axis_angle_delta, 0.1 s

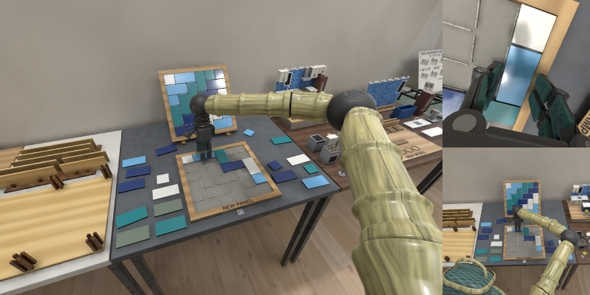R 824 -86 43, 0 0 -100, 99 11 0, 55. Base. Camera 135 -18 624, 76 -16 -63, -21 -98 0

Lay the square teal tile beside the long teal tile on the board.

position: -0.6 -1.3 1.3; rotation: -0.97 -0.08 -0.24 0.1; gripper: 5.3
base: 0.0 0.0 0.0
